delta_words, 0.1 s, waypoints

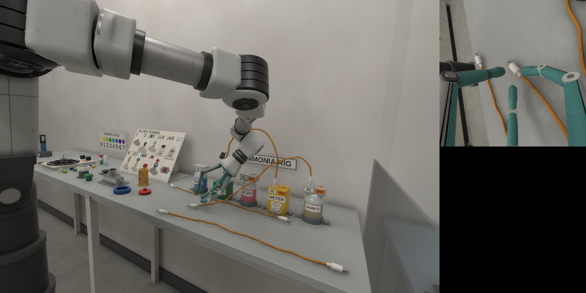R -63 310 772, -67 74 -4, 74 67 5, 29, tips 0 -21 199, 18 10 200, -18 10 199. Base. Camera 358, 0 14 99, 100 -3 0

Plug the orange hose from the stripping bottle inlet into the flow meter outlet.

R left 15 down 28 near 1 tipnear 1 ccw 4t500500500i500500500m500500500 B500500500
